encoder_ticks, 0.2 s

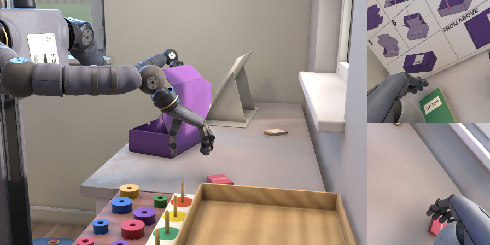R joints 76 25 -78 64 80 -52 -7, 692 -90 78, 0 0 -100, 73 69 0, 66, tips 15 6 124, 21 87 126, 4 87 126, -12 88 121, -27 89 109. L joints -11 44 60 82 49 -80 -24, 312 730 43, 0 0 -100, -91 -42 0, 96, tips 15 12 123, 21 -106 124, 4 -106 125, -13 -107 122, -28 -104 102. Torso joints 634. Base. Camera 1200 -1144 436, -43 87 -24, 89 45 0
2910,2332,1157,2775,2960,1452,1965,66,15,6,124,21,87,126,4,87,126,-12,88,121,-27,89,109,1919,2549,2733,2985,2607,1143,1771,96,15,12,123,21,-106,124,4,-106,125,-13,-107,122,-28,-104,102,634,0,0,2048

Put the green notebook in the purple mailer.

2910,2332,1156,2775,2960,1452,1965,66,15,6,124,21,87,126,4,87,126,-12,89,121,-27,91,109,1921,2536,2725,2971,2603,1165,1759,96,15,12,123,21,-106,124,4,-106,125,-13,-107,122,-28,-104,103,634,0,0,2048
